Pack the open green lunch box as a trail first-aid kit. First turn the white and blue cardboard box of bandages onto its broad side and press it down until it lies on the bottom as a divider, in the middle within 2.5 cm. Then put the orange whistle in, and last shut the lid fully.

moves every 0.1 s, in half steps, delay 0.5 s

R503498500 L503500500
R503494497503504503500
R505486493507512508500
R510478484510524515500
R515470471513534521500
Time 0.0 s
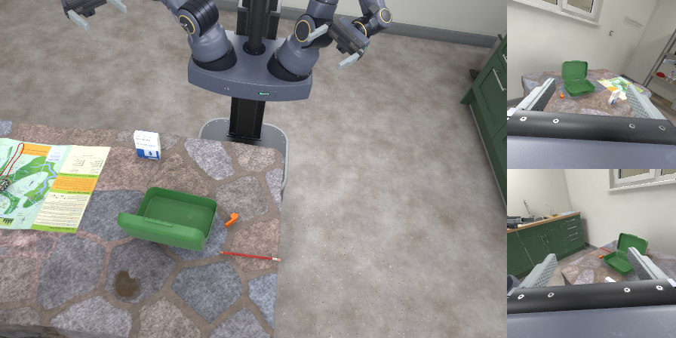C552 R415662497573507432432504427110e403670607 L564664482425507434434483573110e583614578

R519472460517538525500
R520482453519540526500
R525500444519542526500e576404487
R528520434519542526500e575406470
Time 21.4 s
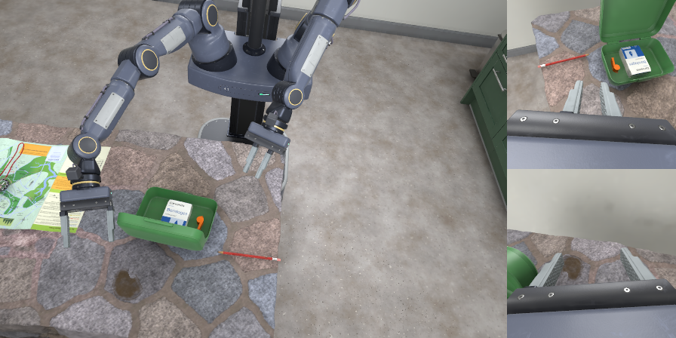C552 R424723359518541410402500480088e435688486 L519716411465566434412500547025e570626503

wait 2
R507498508500496500500
R512494516500492500500
R516488528501486502500
R523484539504480502500
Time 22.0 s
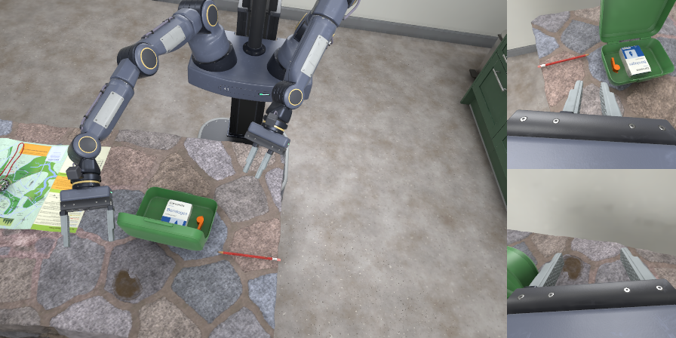C552 R424723359518540410402500480088e435687487 L519716411465566434412500547025e570626503

R529490555511474504500
R533496569517470507500
R530506577519482507500
R528514576517498507500
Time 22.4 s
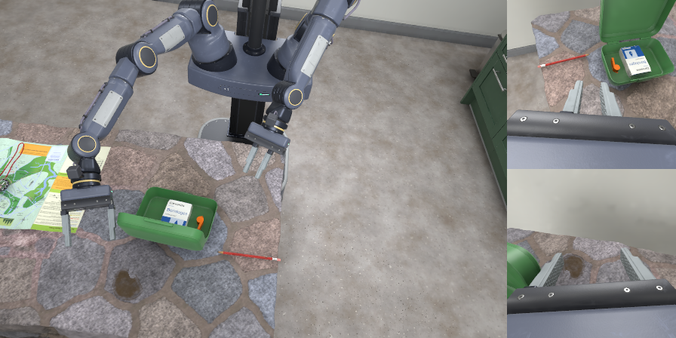C552 R425723360521541411403500477088e433685487 L519716411465566434412500547025e570626503

R543510568514510507500
R555500555511520504500
R567494550511526504500
R566496549511528504500
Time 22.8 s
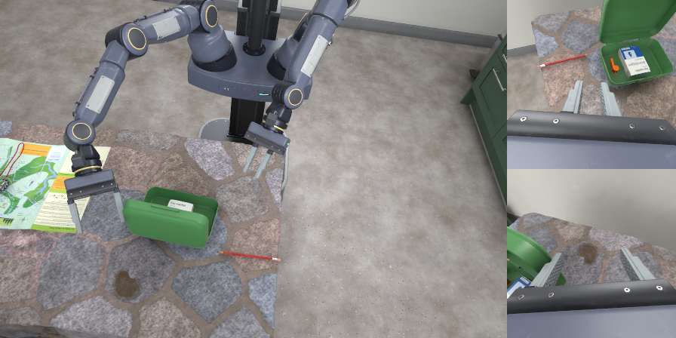C552 R431721373536549421409500459088e426670495 L519716411465566434412500547025e570626503

R566498546510528502500
R567500548510528502500
R566506549508528501500
R558512545507526502500
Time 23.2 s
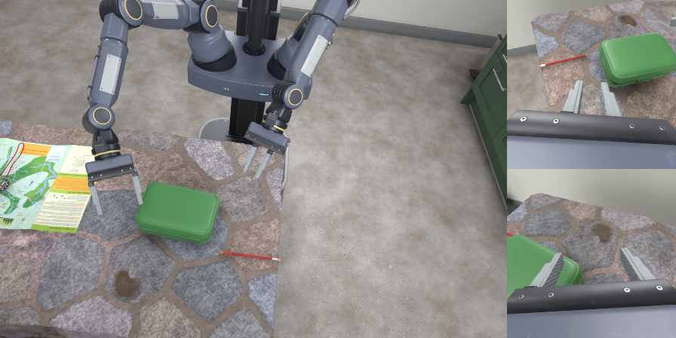C552 R439723385528557423406500466088e426656502 L519716411465566434412500547025e570626503

R548524543507520502500
R536530535506514500500
R518536524
R510534515
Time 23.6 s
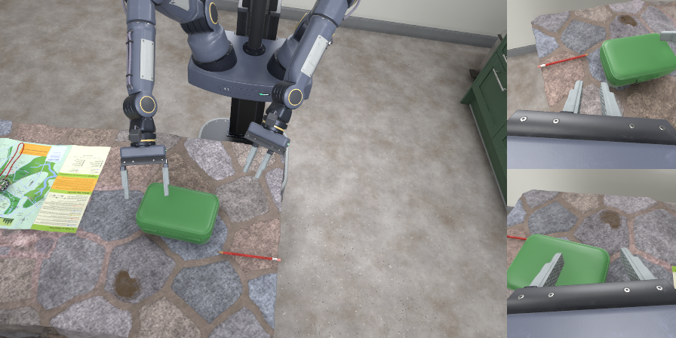C552 R454723396511563423401500486088e444639504 L519716411465566434412500547025e570626502

R502524509
R502514506500500500500
hold
hold
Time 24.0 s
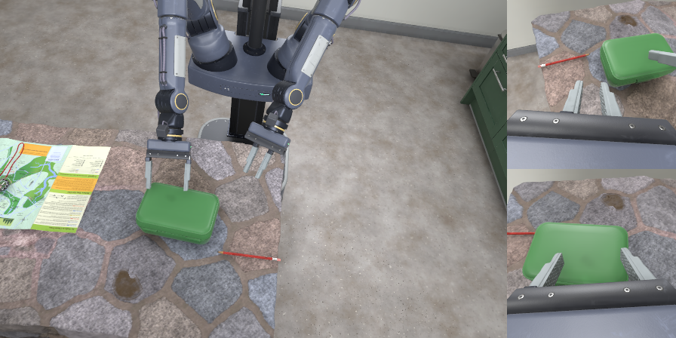C552 R464727404499567425400500502088e462633504 L519716411465566434412500547025e570626502

hold
R498484513 L500500503500500500540
R494464524 L500498503500500500540
R487434537 L500498503500500500540
